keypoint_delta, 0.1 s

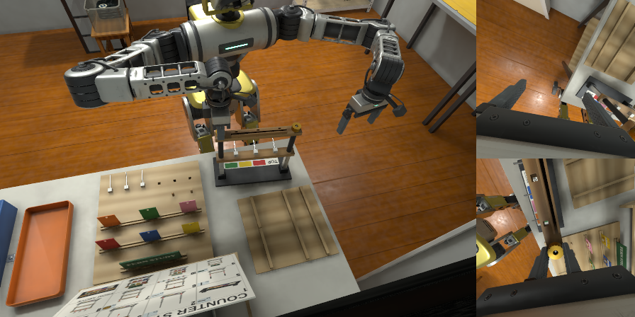R -35 626 524, 0 100 0, 14 0 -99, 27. L 395 644 579, 0 100 0, -92 0 -39, 110. Base. Camera 898, 2 83 56, 100 -3 0

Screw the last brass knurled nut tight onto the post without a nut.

R500500500520500490481500509 L500500500 B500500500
